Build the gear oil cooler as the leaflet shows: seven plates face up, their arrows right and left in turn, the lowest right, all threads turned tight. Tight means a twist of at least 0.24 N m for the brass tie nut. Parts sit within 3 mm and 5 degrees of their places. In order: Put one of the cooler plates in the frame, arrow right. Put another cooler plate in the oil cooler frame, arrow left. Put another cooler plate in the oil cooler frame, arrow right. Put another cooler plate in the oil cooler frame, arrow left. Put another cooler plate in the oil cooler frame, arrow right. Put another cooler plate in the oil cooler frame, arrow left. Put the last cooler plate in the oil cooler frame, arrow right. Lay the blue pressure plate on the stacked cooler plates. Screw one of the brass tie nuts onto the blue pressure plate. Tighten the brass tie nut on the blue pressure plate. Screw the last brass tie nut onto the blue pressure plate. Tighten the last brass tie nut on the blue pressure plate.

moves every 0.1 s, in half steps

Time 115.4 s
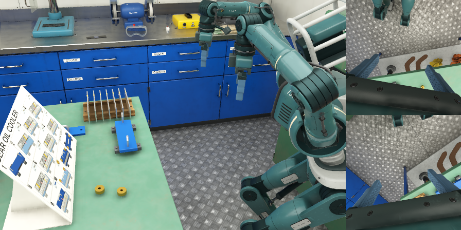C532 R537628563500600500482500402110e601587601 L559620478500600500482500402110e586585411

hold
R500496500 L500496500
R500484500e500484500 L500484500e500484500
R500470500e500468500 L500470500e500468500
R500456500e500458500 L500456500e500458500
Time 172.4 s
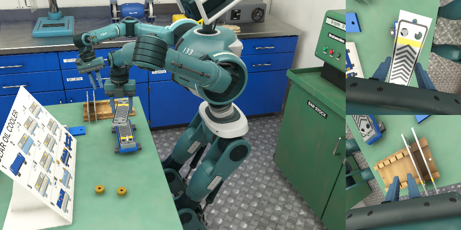C532 R419664565522596484403521493018e449614635 L455661508500600500600500507055e488577447

R462518520522470539500 L509528489500466500500
R471536515517476530500 L506538492500478500500
R481542509511484518500 L503538497500490500500
R491540505507494510500 L500530500
R497526501 L500516500
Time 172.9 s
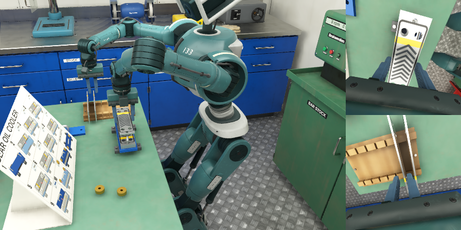C532 R412672568500600500403500476018e448614634 L456669506500600500597500525055e486579447

R502512501 L500506500
hold
R500500500 L500500500
hold
R500512500 L500502500
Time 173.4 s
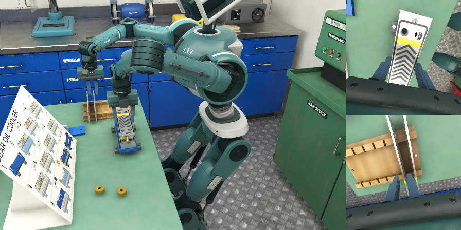C532 R412674569500600500403500476018e448615634 L456670506500600500597500525055e486580447

R500532500500498500500 L500508500
R500546500 L500516500
R500546500 L500520500e494502508
R500532500 L500524500
R500514500 L500532500
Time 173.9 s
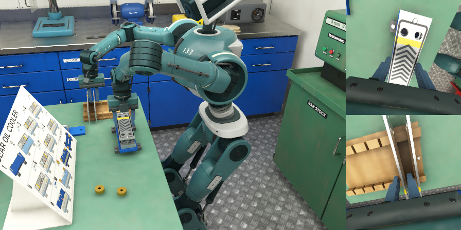C532 R412684569500600500403500476018e448619633 L456675506500600500597500525055e485581449

L500534500
L502526501
L500516500
hold
L500502500
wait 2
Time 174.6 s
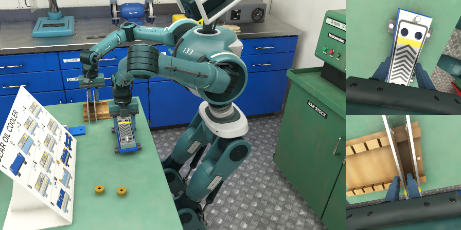C532 R412684569500600500403500476018e448619633 L456680506500600500597500525055e483584450

R500500500500500500482 L500502500500500500517
hold
hold
hold
R500488500 L500492500
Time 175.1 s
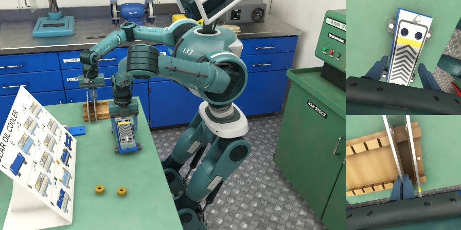C532 R412684569500600500403500476004e448619633 L456681506500600500597500525072e482584450

R500468500 L500480500
R500442500 L499464502500496500500
R503418499499502497500 L498450504500490500500
R510416493501512489500 L493442510500482500500
R523432484505526474500 L490440517500470500500
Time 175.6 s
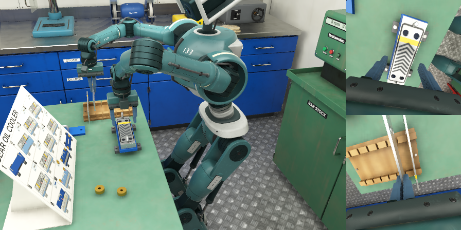C532 R413668568503600500402503479003e448613633 L456670507500600500595500532072e486579449

R534456478507536461500 L487440523500460500500
R536472475502540457500e485492466 L486442525500456500500e510462527
R539480474500542458500 L486444525500458500500
R539482474497542459500 L486444525500458500500
R538484471493542457500 L486444525500456500500
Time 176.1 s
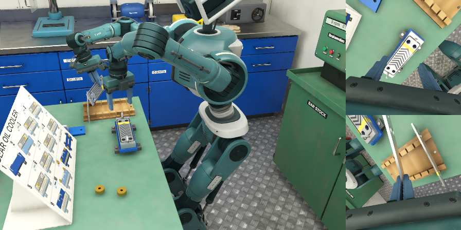C532 R422659561539592494409539515003e444612626 L453655514500600500576500565072e488570455

R538486471489542457500 L486448525500456500500
R536486470485542460500 L486452525500458500500
R536486470483540461500 L488456525500458500500
R537488468480540462500 L486462525500458500500
R537490468477542465500 L486468525500458500500
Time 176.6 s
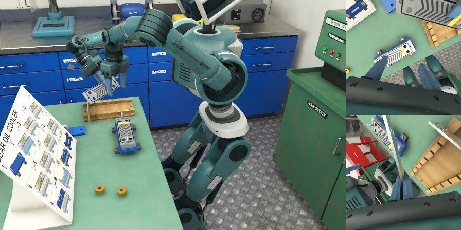C532 R432656553561570463440572536003e447619631 L449642521500600500544500590072e490564462

R537490467474542466500 L486476525500458500500
R536490466471542467500 L488482525500456500500e503482537
R534492465468542470500 L487492523500458500500e502486538
R533494467466542473500 L487500523500458500500
R533494467465542475500 L487510523500460500500
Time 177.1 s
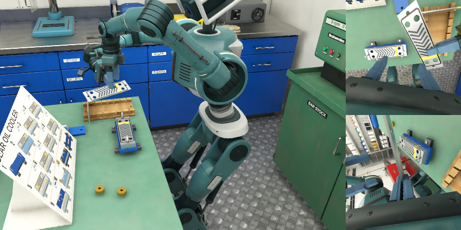C532 R442654544555536425479593530003e457628645 L446638527500600500506500600072e490561471

R531496466464540479500 L490520522500464500500
R528498467465538484500 L492526518500470500500
R524498472470534488500e536524523 L491526514500474500500
R519498478476526491500 L493520510500480500500
R514500484481518493500 L497516507500486500500
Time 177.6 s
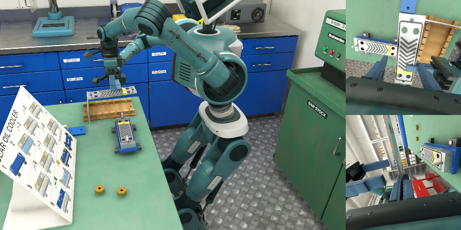C532 R449653536530505405499600505003e468635653 L444644532501600500478500598072e488562478

R509500491488510497500 L497510505501492503500
hold
L500500500500500500500
hold
hold
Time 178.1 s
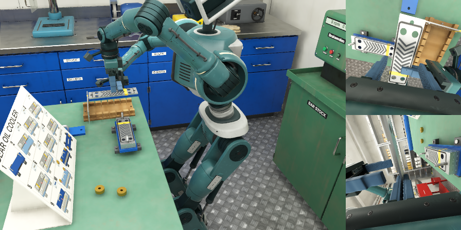C532 R450653535525500403500600500003e470638653 L443645532500600500475500597072e487562479

L502516501498500499494
L503530499499498497500
L501534498
L499526497
R500500500 L501514498
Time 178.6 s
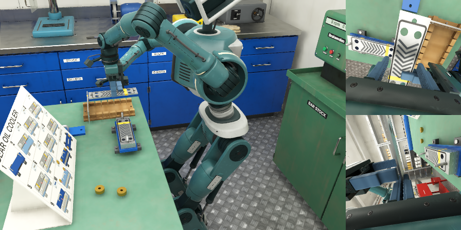C532 R450653535526500403500600500003e469638653 L443651532501600500474501597066e485564480

hold
hold
hold
L500500500500500500484
hold
hold
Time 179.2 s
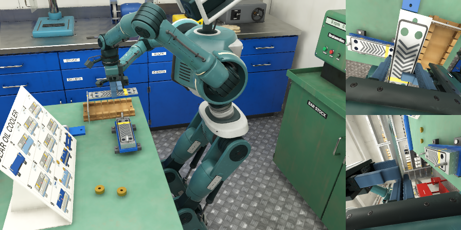C532 R450653535526500403500600500003e469638653 L443652532501600500474501597056e485565480

L500500500
hold
L500500500500500500493
L500500500500500500504
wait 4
R500500500500500500515
hold
hold
hold
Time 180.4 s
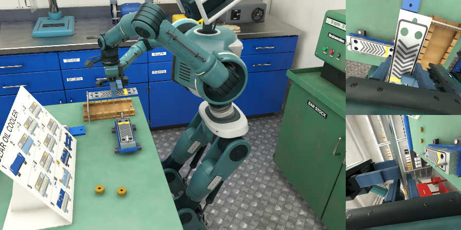C532 R450653535526500403500600500018e469638653 L443652532501600500474501597055e485565480

hold
hold
R497500512 L503500493
R492500532 L506500478
R482502549503496508500 L511500461500508500500
R473506558510484520500 L516502446500520500500
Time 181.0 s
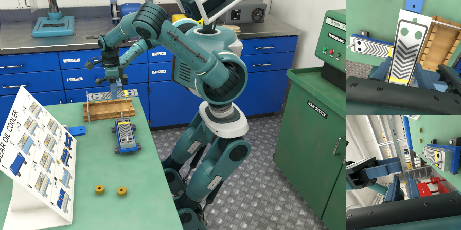C532 R448653541526501404498600501018e472635656 L445652528501600500476501597055e486564476

R466510550519474531500 L517506448500530500500
R464514534524470538500 L514508465500540500500
R466516522525466542500 L513510477498546499500
R465516519525464542500 L513510482498548499500
R463514518526464543500 L512510484500550500500
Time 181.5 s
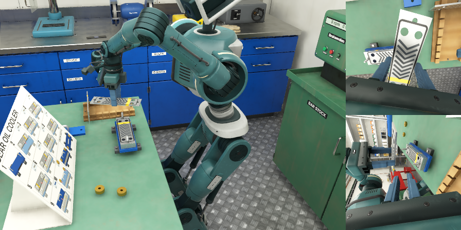C532 R439657550546532417463592515018e464631650 L449654518501600499513501599055e488565465

R462514520526466543500 L512508484500550500500e503508475
R459514521526466543500 L513508482500548500500e503508475
R459516521526466545500 L512510484500548500500e501510474
R458514520524466544500 L512510484500548500500e501514474
R457514522525466542500 L510510483500548500500e503514475
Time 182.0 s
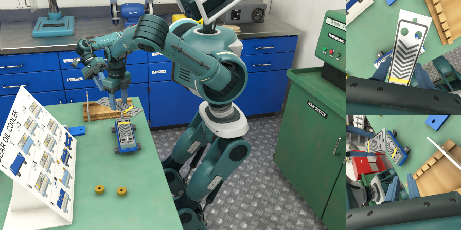C532 R428660556548568445425565515018e453625640 L452657514500600499556501583055e488568458

R456512524526464543500 L512510484500548500500e504514473
R454510523526464543500 L512510484500548500500e502514472
R455510521526466543500 L513510482500548500500e503514475
R452512522525466542500 L510508483500548500500e505512476
R452510522525466542500 L512512484500546500500
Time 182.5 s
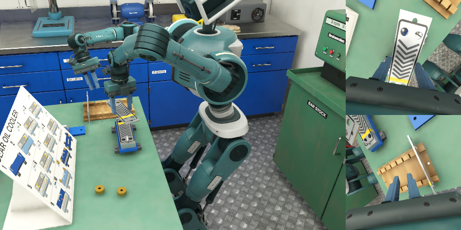C532 R415664562528593478404529498018e447618632 L455660509499600499586501550055e489572451

R451508521525466542500 L511518485500544500500
R457518517522470539500 L508528488500536500500
R465536513517476530500e499494497 L505538494500522500500
R478544510510486520500 L503538497500510500500
R489538506505494509500 L503530499
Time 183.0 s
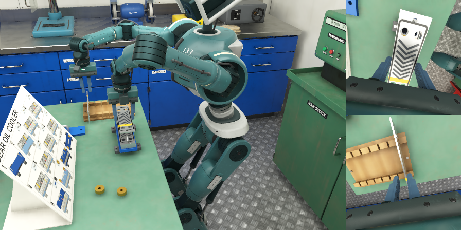C532 R405670566501600499403501477018e446616629 L457668506499600499597501525055e487577448

R497526501501498503500 L501518498
hold
hold
hold
R502522501 L499504502501500498500
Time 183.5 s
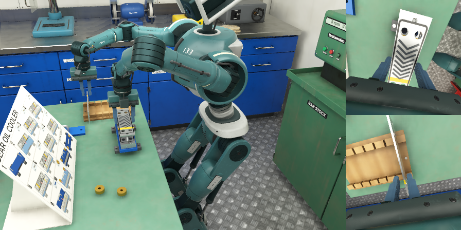C532 R405673567500600499403500476018e446617629 L457670506499600499597501525055e487578448

R502544501 L499512502
R499550502502500501500 L499524502
R498540499 L500534500
R500522500 L500536500
R500508500 L500532500
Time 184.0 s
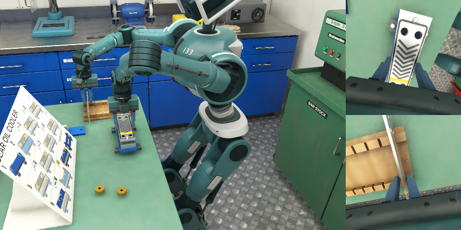C532 R405683567500600500403500475018e446621629 L456677506500600500597500525055e484582449

L502520501
hold
hold
R500500500500500500482 L500500500500500500517
hold
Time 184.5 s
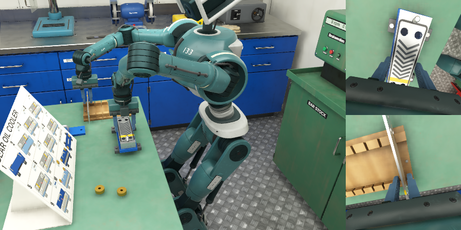C532 R405684567500600500403500476018e446621629 L457679506500600500597500525061e483583450

hold
hold
hold
hold
R500488500 L500494500
R500468500 L500482500
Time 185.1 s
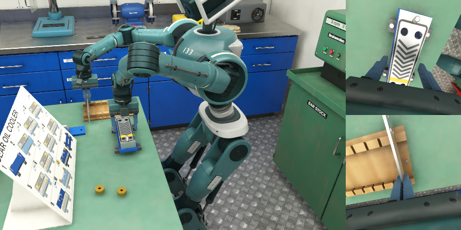C532 R405683567500600500403500476003e446621629 L457679506500600500597500525072e483583450

R500442500500502500500 L499464502500504500500e512478499
R502418501501502498500 L496450505500510500500
R511416494501510487500 L493442510500518500500
R529432485504526473500 L490440517500530500500
R539456478504536462500 L488442521500538500500
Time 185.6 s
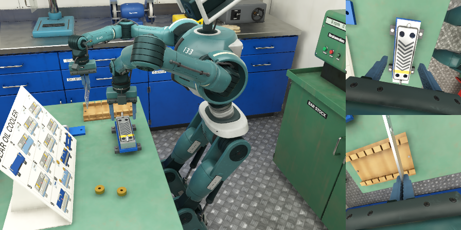C532 R408665565509600501402509485003e445614627 L455666509500600500599500512072e486578449

R542472475504540458500 L486444525500542500500
R545480474500542458500 L486446525498544499500
R545482474495542458500 L486446525498544499500
R545484474493542457500 L486448525500542500500
R545486474491540458500 L486450525500542500500
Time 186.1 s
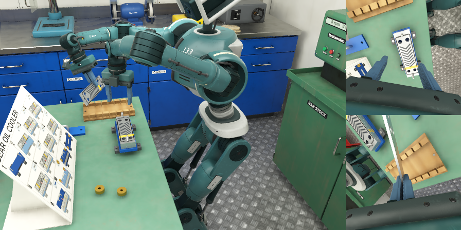C532 R420659558545588489414547521003e443616622 L452651515500600500596500472072e486576452

R544486472485540460500 L485454524500542500500e496492518
R544486472483542461500 L486458525500542500500e495492520
R543488469480542462500 L486462525500542500500e493498519
R543490469477542463500e528528550 L486468525500542500500e489502519
R543490469472542465500 L486476525500544500500e486506520
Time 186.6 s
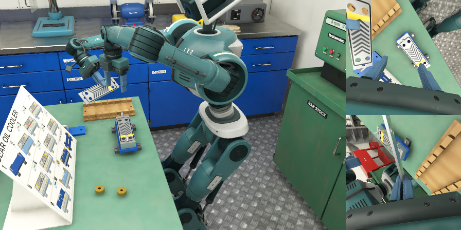C532 R431655550562564455448577538003e447624631 L448640521500600500578500437072e484575457

R541490468470542469500 L486484525500544500500e486508520
R541492468470542471500 L486494525500542500500e485512522
R539494467467542472500 L486502525500542500500e484514521
R539496467463542474500 L489512524500540500500e483516518
R537496467463540481500 L491520520500536500500e484518517
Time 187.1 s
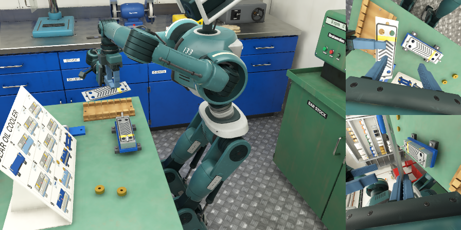C532 R441654542552533421482594528003e460632646 L445638528500600500550500413072e480578462

R535498468465538484500 L491526516500530500500
R530498472468534488500 L491526514500526500500
R523500480476526491500 L495520511500520500500
R517500486483518494500 L498516510500514500500
R510500492488510497500 L497510505500508500500
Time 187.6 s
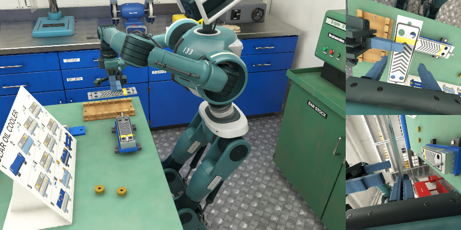C532 R449653535527502404500600502003e470640653 L443645532500600500526500404072e477582465

hold
hold
hold
L500516500500498500494
L500532500
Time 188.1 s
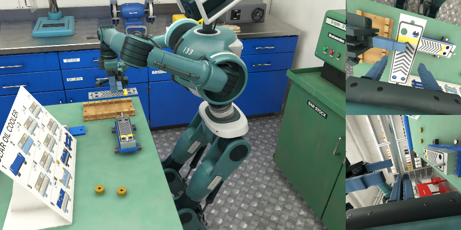C532 R450653535525500403500600500003e471641653 L443646532500600500526500403072e476583466

L500536500
L500528500
L500516500
hold
hold
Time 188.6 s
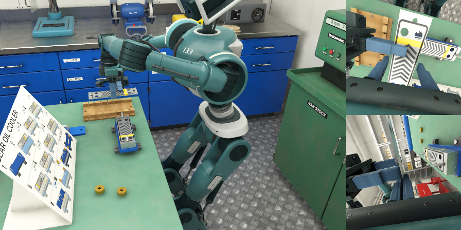C532 R450653535525500403500600500003e471641653 L443652532500600500526500403066e475586465

hold
L500498500498500499484
hold
hold
hold
hold
L500500500500500500493
L500500500500500500504
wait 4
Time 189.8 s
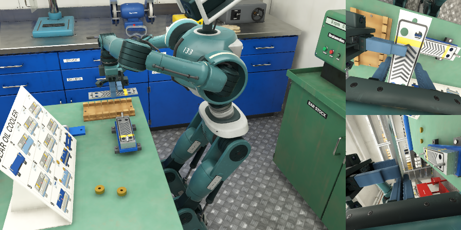C532 R450653535525500403500600500003e471641653 L443652532501600499526499403055e475586466

R501500498500500500527
hold
hold
hold
hold
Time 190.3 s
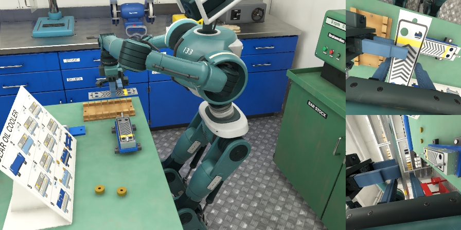C532 R450653534525500403500600500030e471641653 L443652532501600499526499403055e475586466

hold
R497500512 L503500488500498500500
R491500533 L511500467
R478500553504502502500 L517502448502484501500
R460502567511502505500 L521508441500462500500e526486448
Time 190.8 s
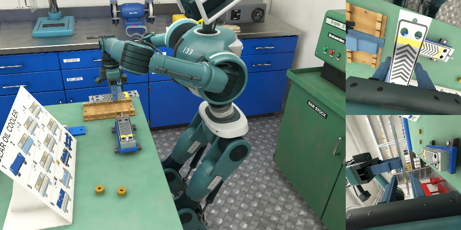C532 R447653543524502403499600502030e474638656 L445653524500600500534500406055e477585460

R437504546520502518500 L521510450500446500500e526482459
R414510496530500540500 L518510466500440500500e520486472
R400514454540498552500 L516512474500436500500e516488481
R395518441545498551500 L515514476501436498500e515488483
R397522441546500543500 L517512477500436500500
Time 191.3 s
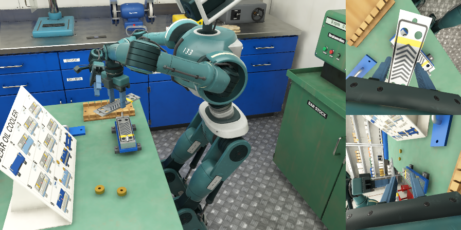C532 R422657538517541410463587533030e462633648 L450656515501600500580499440055e483582452

R399526442548500535500 L517510477500436500500
R398530444550504525500e424452401 L517512477500436500500
R398534444552512517500 L515514476500436500500
R399536447550518510500 L515512476500436500500
R403540448547524502500 L516512479500436500500
